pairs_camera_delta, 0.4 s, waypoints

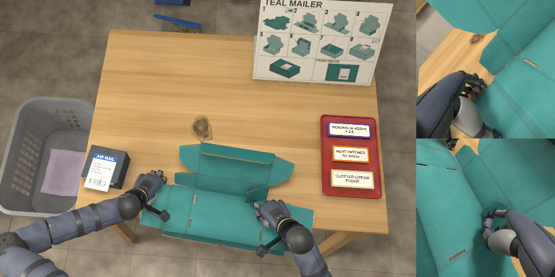R 178 253 1371, -2 35 94, -43 -85 30, 0, tips 33 78 94, 30 111 121, 5 41 64, -10 37 59, -22 37 55. L -166 180 1414, 1 40 92, -37 85 -36, 86, tips 13 7 123, 21 -94 125, 5 -93 125, -12 -89 122, -27 -88 110. Base. Camera 2124, -1 -39 -92

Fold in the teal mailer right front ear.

R: position x=+55 y=+4 z=-1 rotation rx=+7.9 ry=-12.8 rz=-16.1 thumb thumb_x=+0 thumb_y=+0 thumb_z=+0 index index_x=-1 index_y=-1 index_z=+0 middle middle_x=+0 middle_y=+0 middle_z=+0 ring ring_x=+0 ring_y=+0 ring_z=+0 little little_x=+0 little_y=+1 little_z=+0 | L: position x=-2 y=+6 z=+12 rotation rx=+1.1 ry=+0.2 rz=-0.3 grip=-15 thumb thumb_x=+2 thumb_y=-7 thumb_z=+1 index index_x=+0 index_y=+1 index_z=+0 middle middle_x=+0 middle_y=+1 middle_z=+0 ring ring_x=+0 ring_y=+0 ring_z=+0 little little_x=-1 little_y=-2 little_z=-1
